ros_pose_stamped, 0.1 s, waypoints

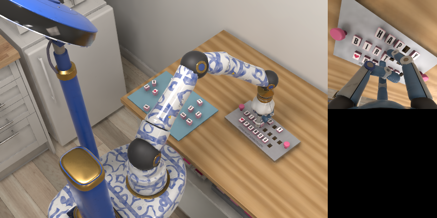R 603 -68 49, 3 3 -100, -7 -100 -4, 29, tips 0 29 102, 19 10 152, -15 9 151. Base. Camera -415 -717 1513, 40 50 -76, 75 -66 -5
pose: {position: {x: 0.6029, y: -0.0679, z: 0.0490}, orientation: {x: -0.999, y: 0.034, z: -0.013, w: 0.018}}
gripper: {position: 0.0292}
thumb: {thumb_x: 0.0000, thumb_y: 0.0288, thumb_z: 0.1021}
index: {index_x: 0.0188, index_y: 0.0101, index_z: 0.1518}
middle: {middle_x: -0.0151, middle_y: 0.0094, middle_z: 0.1508}
base: {forward: 0.0000, left: 0.0000, turn_left: 0.000}

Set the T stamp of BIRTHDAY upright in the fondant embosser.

pose: {position: {x: 0.6023, y: -0.0677, z: 0.0424}, orientation: {x: -0.999, y: 0.034, z: -0.013, w: 0.018}}
gripper: {position: 0.0147}
thumb: {thumb_x: 0.0000, thumb_y: 0.0282, thumb_z: 0.1015}
index: {index_x: 0.0117, index_y: 0.0087, index_z: 0.1495}
middle: {middle_x: -0.0072, middle_y: 0.0087, middle_z: 0.1484}
base: {forward: 0.0004, left: -0.0001, turn_left: 0.000}
